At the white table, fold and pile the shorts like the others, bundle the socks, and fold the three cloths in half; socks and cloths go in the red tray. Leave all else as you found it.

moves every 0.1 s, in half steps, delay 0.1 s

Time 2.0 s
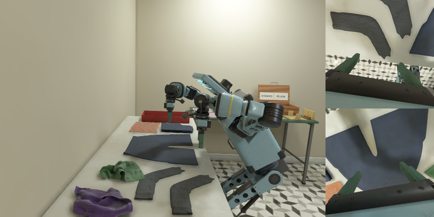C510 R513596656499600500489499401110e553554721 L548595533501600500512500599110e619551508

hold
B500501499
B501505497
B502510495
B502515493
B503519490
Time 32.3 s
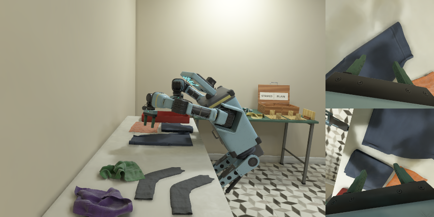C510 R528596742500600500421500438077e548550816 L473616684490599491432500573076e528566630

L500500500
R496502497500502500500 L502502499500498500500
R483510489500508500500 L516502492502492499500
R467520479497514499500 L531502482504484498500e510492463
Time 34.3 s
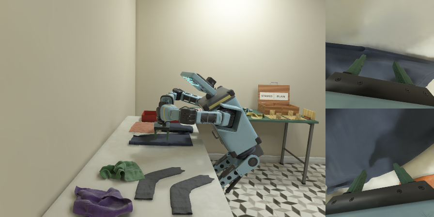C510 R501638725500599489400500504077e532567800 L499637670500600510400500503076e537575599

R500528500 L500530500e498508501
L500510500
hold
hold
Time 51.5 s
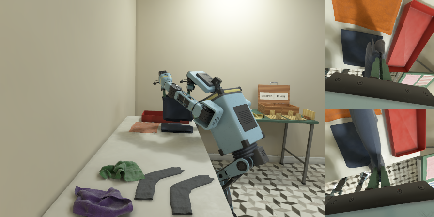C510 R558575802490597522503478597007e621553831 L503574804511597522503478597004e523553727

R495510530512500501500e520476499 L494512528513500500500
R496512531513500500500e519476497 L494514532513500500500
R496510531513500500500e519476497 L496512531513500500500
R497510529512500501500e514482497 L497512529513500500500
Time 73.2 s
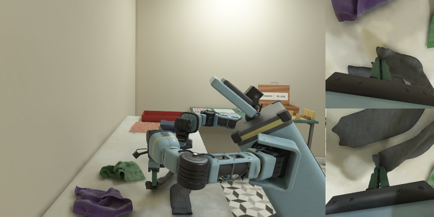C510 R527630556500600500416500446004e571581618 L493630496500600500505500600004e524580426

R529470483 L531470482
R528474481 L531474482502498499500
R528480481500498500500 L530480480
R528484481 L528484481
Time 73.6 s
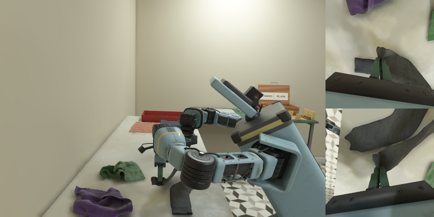C510 R533623552500600500416500446004e571578618 L500623492500600500505500600004e528577421

R528488484 L527488482
R524490485e502484499 L526490485
R514494493e500488496 L515494490
R505498497 L505498497
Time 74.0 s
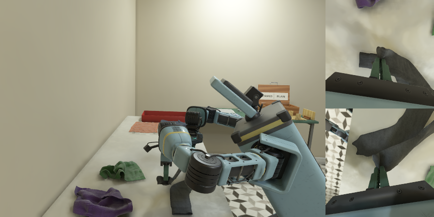C510 R539620548499600500416499445004e571575618 L506620487500600500504500600004e531577416

hold
hold
hold
hold
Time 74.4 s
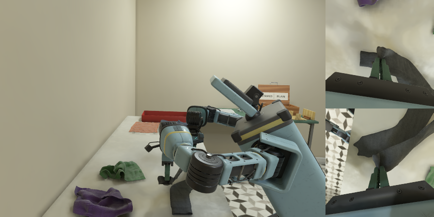C510 R539620548500600500416500445004e571575617 L506620487500600500504500600004e531576415

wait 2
R506508495 L507506496500498500500
R513514491500498500500 L516514492
R517518489 L520518487
R519520488 L522520486
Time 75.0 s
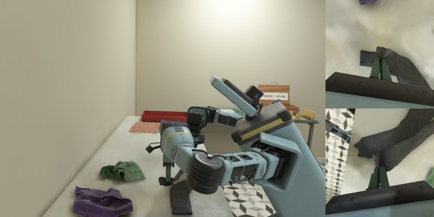C510 R541621547500600500417500445004e571576617 L508621486500600500503500600004e532577414

R520522485 L525522487
R521524485 L527526486
R524530485 L526530485500498500500
R524532485500498500500 L526532485
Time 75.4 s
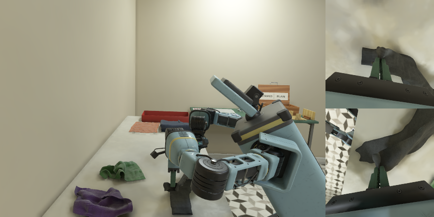C510 R545626544500600500417500445004e570578616 L513626483500600500503500600004e535579410

R524534485 L526534485
R524534485 L526534485
R520536487 L522536486
R515534490 L515536490
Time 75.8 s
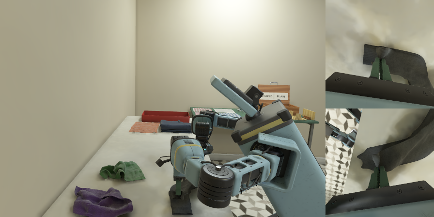C510 R550634541500600500417500444004e569582615 L519634480500600500502500600004e538582406

R511532495 L512532492
R509530495 L511530495
R506528495 L507528496
R507526496499498498500 L504526495500498500500
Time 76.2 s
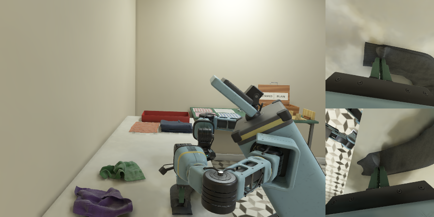C510 R553641539500600500417500444004e569586614 L522641478500600500502500600004e540585403

R504516498 L503516496
R500504500500500500500
hold
hold
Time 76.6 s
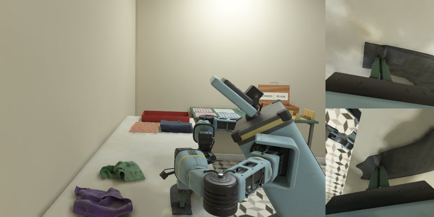C510 R554645538500600500418500443004e568589614 L523645478500600500502500600004e541586403

R500500500
R500500500500500500507 L500500500500500500506
R504500503 L500500496
R507500505500500500523 L500498491500500500520
R511498508 L500498487
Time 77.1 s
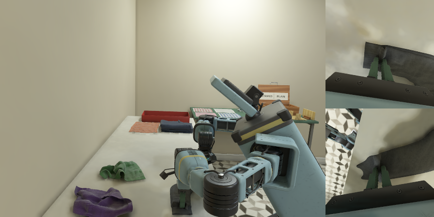C510 R554644539500600500418500443018e569589614 L523645477500600500502500600017e541586403

R514498509500500500518 L499498485500500500519
R514498509 L500498482
R512498510500500500513 L500498482500500500513
R511498508 L499498485
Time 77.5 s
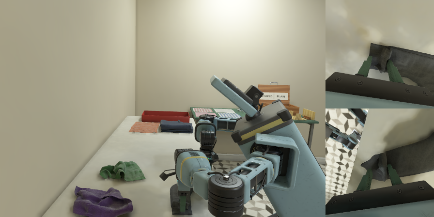C510 R557644541500600500418500443050e570589616 L523644473500600500502500600050e544586400

R511494508 L498498487
R510476506 L499498494
R510456506e503466505 L499496498
R508448512500496500500 L500494500
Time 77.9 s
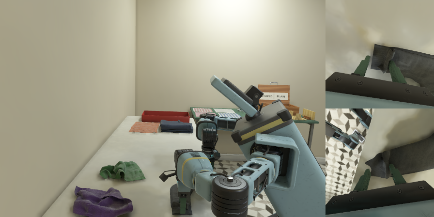C510 R559640542500600500418500443054e571587618 L522644471500600500502500600054e546586398

R505446518500490500500 L500492500
R497444529500484500500 L500492500
R490444541500480500500 L500492500
R483446554500478500500 L500492500
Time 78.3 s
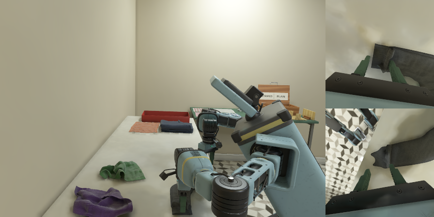C510 R560628547499600500423499436054e573580622 L522642471500600501502499600054e546586398

R477452564502480499500 L500492500
R470460569502480499500 L500492500
R468470568499482498500 L500492500
R468478568500484500500 L500494500
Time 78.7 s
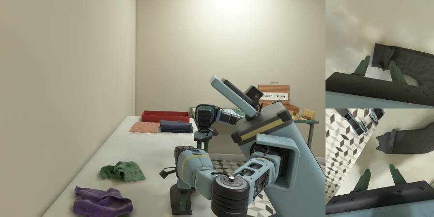C510 R554618561500600500434500425054e580576631 L522640471500600500502500600054e546586398

R468486561500488500500 L500496500
R480492535500494500500
R495498512
R500500500 L500500500
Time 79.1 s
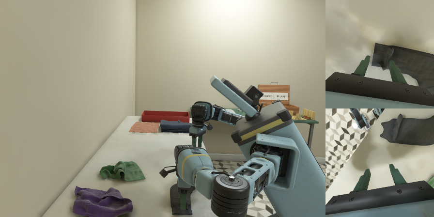C510 R549615572500600499440500420054e585577638 L522639471500600500502500600054e546586398

hold
hold
hold
R500500500
L499500503e496494505
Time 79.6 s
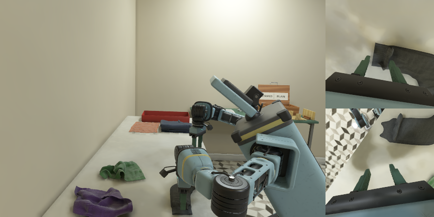C510 R549616571500600500439500420054e585577638 L522639471500600500502500600054e546586398

Le498492501
hold
hold
hold
R492500480500498500500 L500494500498502501506
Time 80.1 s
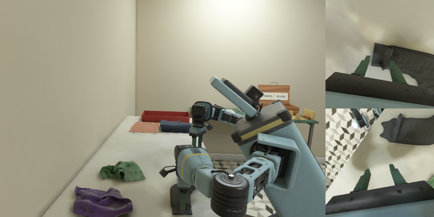C510 R549616571500600500439500420054e585577638 L522639472500600501502499600054e546584398

R483502459500496500500 L500488500
R478504448500494500500 L499486498
R477504447500494500500e465490453 L498484496502502499500
R475506443500496500500 L497478495
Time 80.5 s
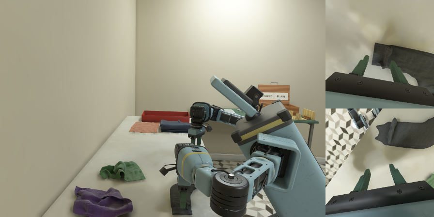C510 R546616564500600500442500419054e580576632 L522637472500600500503500600060e545584398

R474508437500496500500 L497474495500502500500
R472512431500494500500 L496470493
R469514426500492500500 L495466491500504500500
R467516423501494502500 L494460488500506500500
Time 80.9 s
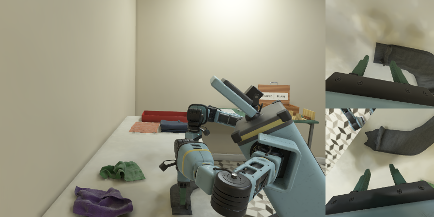C510 R540618551501600500445500417054e572576619 L522632470500600500504500600060e546583398

R463520415499494503508 L491456482499508498500
R461526410498494501500 L485450474499512498500
R460532408498494501500 L477444469500512500500
R465536419501494502500 L474442466500512500500
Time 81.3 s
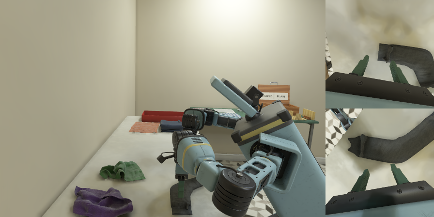C510 R532622532501600500449500414062e564577601 L519622466500600500511500599060e548581397

R472540433500494500500 L473442465500512500500
R483540457498496501500 L474448466500512500500
R490540476 L473450469500512500500
R495540489499498503500 L470456473499514498500e499484503
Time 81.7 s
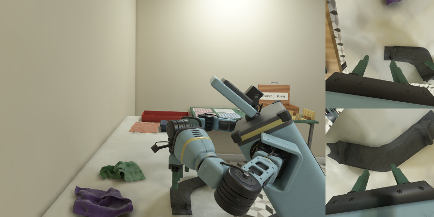C510 R526631518501600500452501412062e561582586 L514610459500600501520500598060e550580396

R498542496 L468460474500514500500
R501542497 L468464476498512501500
R501542497 L471468479498510501500
R500524500 L480480488500506500500
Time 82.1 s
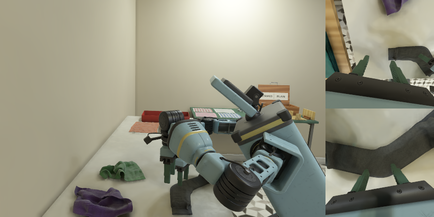C510 R526640516500600500453500412062e561586585 L507601453500600500530500596060e549577397

R500508500
hold
hold
R500504500
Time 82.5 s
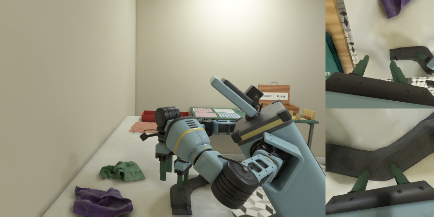C510 R526643516500600500453500412062e561588584 L504598451500600500532500595060e548576397

R500510500
R500514500
R500514500
R500514500
